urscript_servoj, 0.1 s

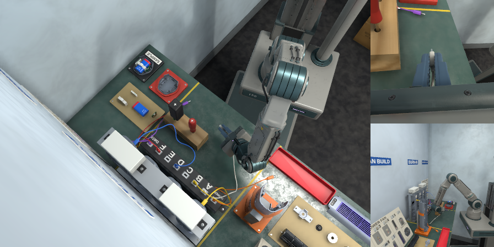R joints -3 40 0 120 -43 72 -35, 373 -132 99, -52 -67 -53, -85 45 27, 7. Torso joints 464. Camera 804 -52 1351, -30 -17 -94, -37 93 -5
servoj([-0.0458, 0.6916, -0.0078, 2.0925, -0.7445, 1.2547, -0.6180])
rq_move(239)
set_torso([0.464])

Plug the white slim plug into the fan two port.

servoj([-0.0572, 0.6533, 0.0112, 2.1249, -0.8342, 1.2392, -0.7160])
rq_move(255)
